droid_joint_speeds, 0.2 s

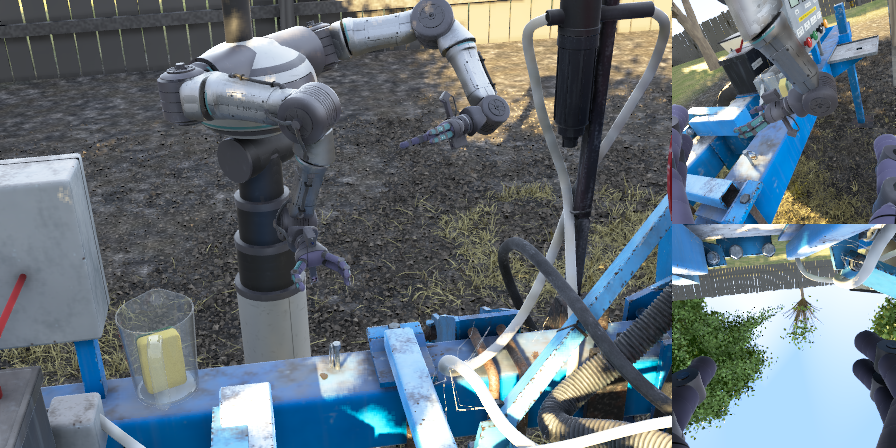R joints 94 -13 5 113 49 96 -78, 342 -221 807, 81 -56 -17, 57 82 1, 66, tips 0 -39 96, 8 38 97, -8 38 97. L joints 109 34 26 83 34 -83 -72, 319 98 945, -34 -94 -7, -84 33 -42, 83, tips 0 50 96, 8 -49 97, -8 -49 97. Torso joints 282. Camera 1101 -1107 1475, -57 70 -44, 79 61 -5

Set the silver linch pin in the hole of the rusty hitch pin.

[0.04, 0.00, -0.01, 0.05, 0.00, -0.01, 0.02, 0.21, 0.000, 0.000, 0.000, 0.000, 0.000, 0.000, 0.000, 0.000, 0.000, 0.04, 0.01, -0.01, 0.04, 0.00, 0.02, 0.01, 0.00, 0.000, 0.000, 0.000, 0.000, 0.000, 0.000, 0.000, 0.000, 0.000, -0.102]
